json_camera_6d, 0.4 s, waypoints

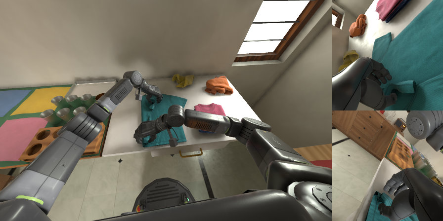R -104 151 549, -22 64 73, -97 -6 -24, 30, tips 15 24 124, 21 69 126, 4 69 125, -12 70 122, -28 72 109. L -77 -58 719, -10 51 86, -98 11 -18, 30, tips 15 -24 124, 21 -69 125, 4 -69 125, -12 -70 122, -28 -72 109. Base. Head -8 48. Camera 1378, 1 -64 -77
{"right": {"position": [-0.104, 0.151, 0.549], "rotation": [0.110, 0.765, -0.635, -0.968, -0.062, -0.243], "gripper": 0.030, "thumb": [0.015, 0.024, 0.124], "index": [0.021, 0.069, 0.126], "middle": [0.004, 0.069, 0.125], "ring": [-0.012, 0.070, 0.122], "little": [-0.028, 0.072, 0.109]}, "left": {"position": [-0.077, -0.058, 0.719], "rotation": [0.186, 0.856, -0.483, -0.978, 0.111, -0.179], "gripper": 0.030, "thumb": [0.015, -0.024, 0.124], "index": [0.021, -0.069, 0.125], "middle": [0.004, -0.069, 0.125], "ring": [-0.012, -0.070, 0.122], "little": [-0.028, -0.072, 0.109]}, "base": [0.000, 0.000, 0.000], "head": [-0.140, 0.837]}

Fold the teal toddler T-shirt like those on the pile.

{"right": {"position": [-0.048, 0.141, 0.549], "rotation": [0.085, 0.767, -0.636, -0.996, 0.064, -0.056], "gripper": 0.030, "thumb": [0.015, 0.024, 0.124], "index": [0.021, 0.069, 0.126], "middle": [0.004, 0.069, 0.125], "ring": [-0.012, 0.070, 0.122], "little": [-0.028, 0.072, 0.109]}, "left": {"position": [-0.024, -0.065, 0.716], "rotation": [0.305, 0.828, -0.471, -0.952, 0.272, -0.140], "gripper": 0.030, "thumb": [0.015, -0.024, 0.124], "index": [0.021, -0.069, 0.125], "middle": [0.004, -0.069, 0.125], "ring": [-0.012, -0.070, 0.122], "little": [-0.028, -0.072, 0.109]}, "base": [0.000, 0.000, 0.000], "head": [-0.141, 0.837]}
